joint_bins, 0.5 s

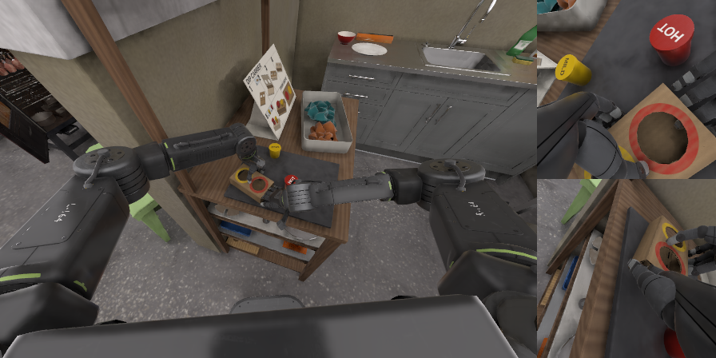R joints 69 38 -104 117 32 -62 52, 426 -70 15, 1 -22 -98, 75 64 -14, 25, tips 47 87 63, 22 119 82, 4 129 85, -15 121 82, -34 105 70. L joints 76 17 -95 75 74 -64 21, 545 19 51, -29 24 -93, -71 60 37, 47, tips 13 -14 104, 17 -72 105, 3 -74 105, -10 -74 102, -23 -75 92. Torso joints 813. Base. Head -4 53. Camera 127 -6 595, 60 -4 -80, -7 -100 0

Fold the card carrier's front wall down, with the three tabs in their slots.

99 153 138 127 76 186 144 27 128 128 128 128 128 128 127 128 128 128 128 128 128 128 128 127 107 128 92 143 109 110 152 128 129 128 128 124 128 128 127 128 128 127 128 128 129 128 128 128 128 128 128 128
